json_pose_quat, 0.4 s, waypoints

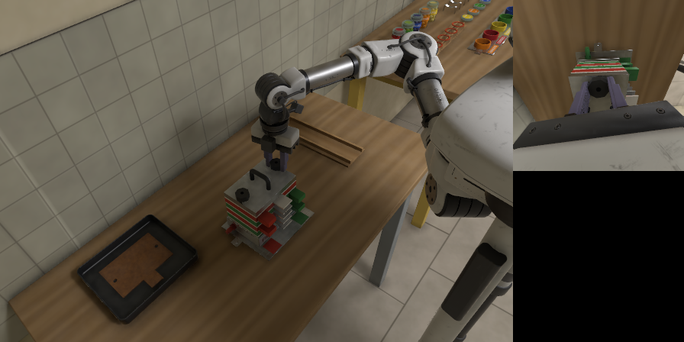R 633 143 159, 0 0 -100, -92 -38 0, 32. Base. Camera 52 582 856, 60 -39 -70, -60 -80 -7
{"arm": {"position": [0.633, 0.143, 0.159], "rotation": [0.000, -0.831, 0.556, 0.000], "gripper": 0.032}, "base": [0.000, 0.000, 0.000]}

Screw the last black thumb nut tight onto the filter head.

{"arm": {"position": [0.633, 0.145, 0.159], "rotation": [-0.003, -0.491, 0.871, 0.002], "gripper": 0.022}}
